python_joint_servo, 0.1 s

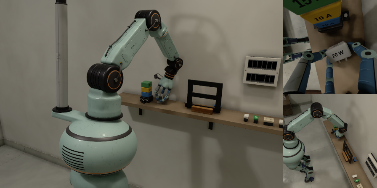R joints 10 39 94 23 53 14, 489 -10 33, -12 32 -94, 75 -59 -30, 38, tips 0 -12 147, 48 28 147, -11 5 148. Torso joints 291. Base. Camera -827 -667 533, 82 49 -30, 51 -86 -1
arm.servo_j([0.166, 0.688, 1.640, 0.406, 0.916, 0.247])
arm.gripper.move(0.038)
arm.move_thumb(0.000, -0.012, 0.147)
arm.move_index(0.048, 0.028, 0.147)
arm.move_middle(-0.011, 0.005, 0.148)
torso.move(0.291)
base.move(0.000, 0.000, 0.000)

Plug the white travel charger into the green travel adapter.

arm.servo_j([0.169, 0.681, 1.642, 0.406, 0.920, 0.246])
arm.gripper.move(0.023)
arm.move_thumb(0.000, -0.006, 0.143)
arm.move_index(0.025, 0.013, 0.144)
arm.move_middle(-0.004, 0.011, 0.146)
